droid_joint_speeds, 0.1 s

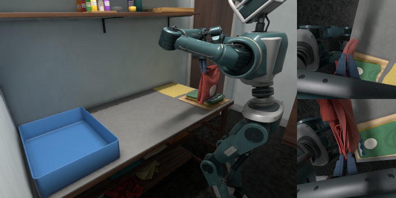R joints 92 23 -71 129 115 -98 30, 232 -44 297, -21 4 -98, 96 -18 -21, 7. L joints 111 37 -90 130 -58 90 172, 255 105 293, -20 3 -98, 96 -17 -20, 6. Torso joints 410. Base. Camera -189 1084 570, 62 -68 -40, -75 -66 -4

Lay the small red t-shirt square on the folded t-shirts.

[-0.11, 0.38, 0.11, 0.13, 0.19, -0.09, -0.23, 0.93, 0.30, -0.43, -0.29, -0.23, 0.25, -0.32, 0.01, 0.96, -0.007, 0.000, 0.000, 0.00]
